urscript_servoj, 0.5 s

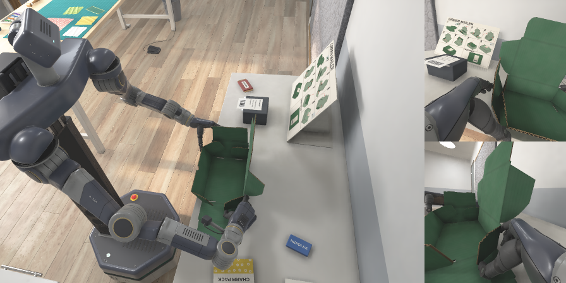R joints 14 65 -48 11 117 -81 -68, 625 -85 27, -27 65 -71, 61 69 40, 51, tips 25 2 122, 15 93 126, 6 44 74, -10 40 66, -22 40 59. L joints 101 36 -116 117 10 -34 81, 487 171 60, 48 -62 -62, -85 -50 -15, 96, tips 15 12 123, 21 -105 124, 4 -106 125, -13 -107 122, -28 -103 103. Torso joints 518. Base. Camera 726 -608 973, -20 64 -74, 97 21 -8
servoj([0.2443, 1.1280, -0.8305, 0.1894, 2.0441, -1.4167, -1.1855]) # right
rq_move(120) # right
set_thumb([0.025, 0.002, 0.122]) # right
set_index([0.015, 0.093, 0.126]) # right
set_middle([0.006, 0.044, 0.074]) # right
set_ring([-0.010, 0.040, 0.066]) # right
set_little([-0.022, 0.040, 0.059]) # right
servoj([1.7588, 0.6330, -2.0283, 2.0472, 0.1814, -0.6001, 1.4175]) # left
rq_move(0) # left
set_thumb([0.015, 0.012, 0.123]) # left
set_index([0.021, -0.105, 0.124]) # left
set_middle([0.004, -0.106, 0.125]) # left
set_ring([-0.013, -0.107, 0.122]) # left
set_little([-0.028, -0.103, 0.103]) # left
set_torso([0.518])
set_base([0.000, 0.000, 0.0000])

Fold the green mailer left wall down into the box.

servoj([0.2279, 1.1190, -0.8188, 0.1427, 2.0495, -1.4239, -1.2545]) # right
rq_move(94) # right
set_thumb([-0.007, -0.009, 0.117]) # right
set_index([0.017, 0.092, 0.126]) # right
set_little([-0.021, 0.040, 0.059]) # right
servoj([1.7443, 0.6310, -2.0141, 2.0458, 0.1868, -0.6086, 1.4147]) # left
set_index([0.022, -0.109, 0.122]) # left
set_ring([-0.013, -0.107, 0.121]) # left
set_little([-0.028, -0.104, 0.103]) # left
set_torso([0.517])
set_base([0.000, 0.000, 0.0004])
